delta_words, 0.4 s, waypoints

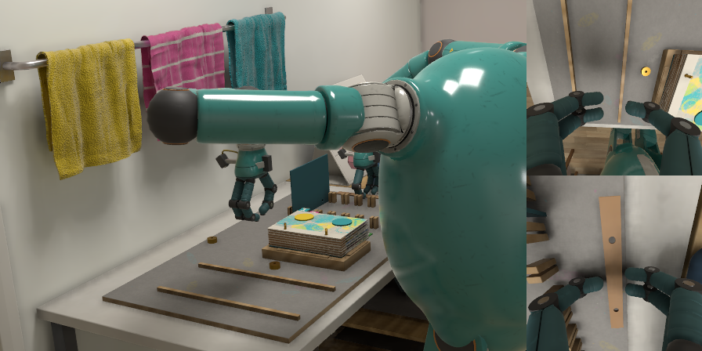R 240 643 2080, 0 100 0, 55 0 83, 26, tips 0 -22 130, 12 21 131, -12 21 130. L -49 499 1519, 0 100 -1, 54 0 84, 27, tips 0 23 130, 12 -21 131, -12 -21 131. Base. Camera 655, -2 26 97, 100 7 0

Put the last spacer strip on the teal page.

R down 3 close 6t500505500i500495500m500495500 L right 0t500500500i500500500m500500500 B500500500
